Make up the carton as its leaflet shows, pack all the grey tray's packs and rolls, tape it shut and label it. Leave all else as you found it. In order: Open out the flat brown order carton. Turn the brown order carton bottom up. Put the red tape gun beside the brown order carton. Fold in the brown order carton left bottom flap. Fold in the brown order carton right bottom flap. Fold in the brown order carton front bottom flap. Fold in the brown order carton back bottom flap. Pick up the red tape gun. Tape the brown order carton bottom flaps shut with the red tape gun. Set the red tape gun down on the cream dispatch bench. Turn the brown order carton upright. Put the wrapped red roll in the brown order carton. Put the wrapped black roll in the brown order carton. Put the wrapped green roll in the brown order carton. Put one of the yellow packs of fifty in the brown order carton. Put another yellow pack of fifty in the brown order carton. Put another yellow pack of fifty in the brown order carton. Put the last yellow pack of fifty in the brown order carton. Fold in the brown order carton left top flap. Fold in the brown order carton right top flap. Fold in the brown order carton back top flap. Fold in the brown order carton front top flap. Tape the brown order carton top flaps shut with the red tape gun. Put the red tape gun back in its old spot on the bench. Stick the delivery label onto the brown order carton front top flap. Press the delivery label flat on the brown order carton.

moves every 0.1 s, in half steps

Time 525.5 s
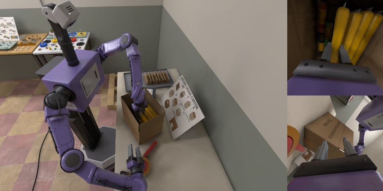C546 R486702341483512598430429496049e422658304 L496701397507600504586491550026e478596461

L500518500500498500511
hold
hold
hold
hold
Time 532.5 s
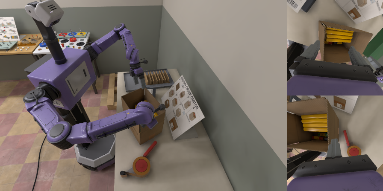C546 R510663357513592538564522426000e420625318 L495657427521594472549466420094e458603522

R530498533523522545500
R546498539514514527500
R540498530506508513500
hold
hold
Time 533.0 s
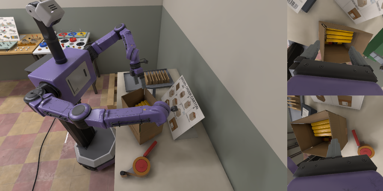C546 R517662363500589546551539424000e433623339 L495658427521594472549466420094e458603522

hold
R500500494499500498500
hold
hold
R501500502
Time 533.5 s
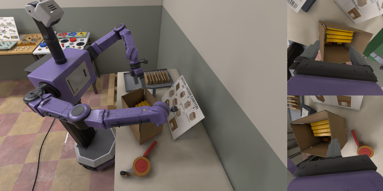C546 R517662363500589546552539424000e433623339 L495658427521594472549466420094e458603522

hold
R498520499 L499518498
R497554497498500501500 L499552498502502499500
R498572499 L501570496
R497562505 L505560495
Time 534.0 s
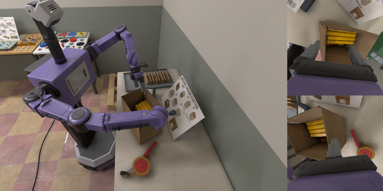C546 R517671363500589545552538423000e433626337 L495666427520594473548466419094e459605522

R492534515 L508534485
R482512526 L514512475e516508475
R477502536 L519502464
R474502541 L525502456
R473508543 L528508453
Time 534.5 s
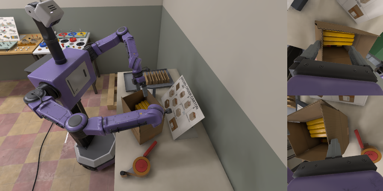C546 R512675369501590544552538423000e430630332 L499670420520594473548467419094e463606515

R471514545 L528516453
R472522547 L526524453
R472530547e490532488 L527530455
R475538544e492536492 L525540458502500501500
R478546539e492534494 L522552461510500506500
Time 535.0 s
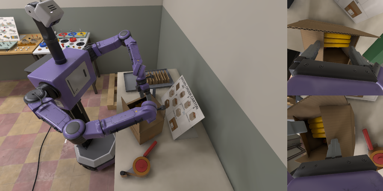C546 R506681379501590544552537423000e427635327 L505676410519595475548469418094e468608503

R483550534 L520564467520500511500
R486550525 L517574472528498517500
R491550519 L514576482533498520500e515538398
R493548512 L507572490533498520500e509542406
R493516504 L503554495525500516500
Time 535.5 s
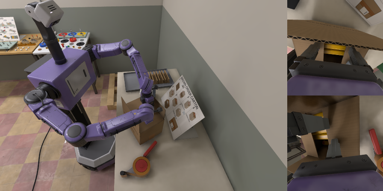C546 R504691383501590545552538423000e426641327 L508692405505600499551496414094e472615482

R490460493 L500532500
R485410483
R485384477
R473388478501502496500
R457400481499504488500
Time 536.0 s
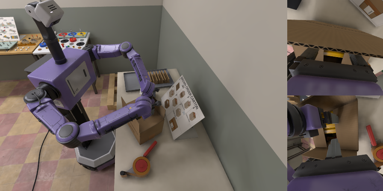C546 R500671380503589545552537423000e423633322 L508694404503600502551500414094e472617477

R435426485497506476500
R416456490495508468500e411510421
R407482495494508464500
R404492498494508462500
R417514501495508466500
